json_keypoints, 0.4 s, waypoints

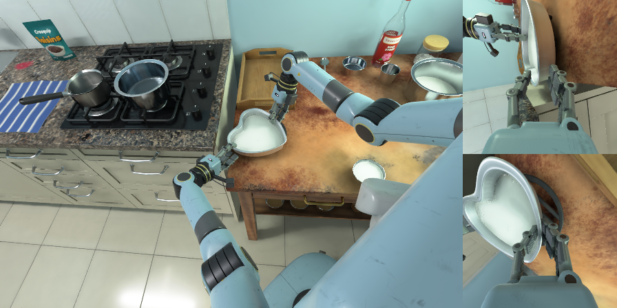R 559 -280 53, 2 35 -94, -8 -93 -35, 3. L 556 -78 62, 21 -92 -34, -8 33 -94, 34. Camera 118 175 792, 49 -27 -83, -63 -77 -12
{"right": {"points": [556.5, -322.2, 165.0, 559.6, -269.3, 56.7, 557.9, -290.5, 48.7]}, "left": {"points": [531.1, 31.8, 102.8, 554.4, -69.3, 36.5, 558.6, -87.2, 87.7]}}

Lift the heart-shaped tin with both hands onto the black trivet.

{"right": {"points": [555.3, -329.1, 165.3, 559.7, -277.2, 56.7, 557.9, -295.8, 49.6]}, "left": {"points": [522.6, 67.3, 116.0, 545.7, -33.6, 49.6, 550.0, -51.6, 100.6]}}
